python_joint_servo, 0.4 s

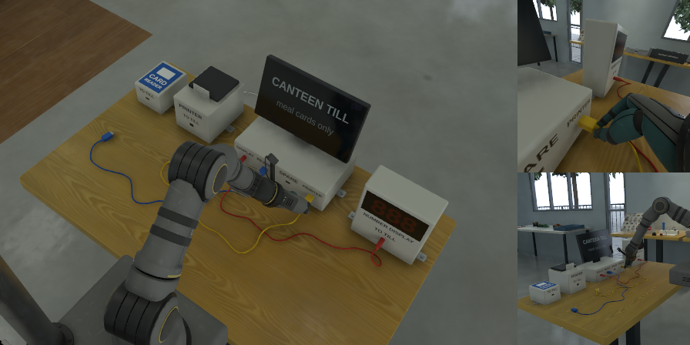R joints -12 51 -2 99 94 -41 8, 579 -35 795, 57 0 -82, 0 -100 0, 0, tips 11 33 105, 13 47 106, 5 37 53. Torso joints 533. Base. Camera -125 -334 1913, 51 32 -80, 58 -82 4
arm.servo_j([-0.207, 0.886, -0.040, 1.733, 1.639, -0.713, 0.136])
arm.gripper.move(0.000)
arm.move_thumb(0.011, 0.033, 0.105)
arm.move_index(0.013, 0.047, 0.106)
arm.move_middle(0.005, 0.037, 0.053)
torso.move(0.533)
base.move(0.000, 0.000, 0.000)

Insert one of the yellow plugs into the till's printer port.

arm.servo_j([-0.209, 0.881, -0.049, 1.752, 1.617, -0.705, 0.161])
arm.move_thumb(0.014, 0.046, 0.100)
arm.move_index(0.016, 0.031, 0.100)
arm.move_middle(0.005, 0.038, 0.052)
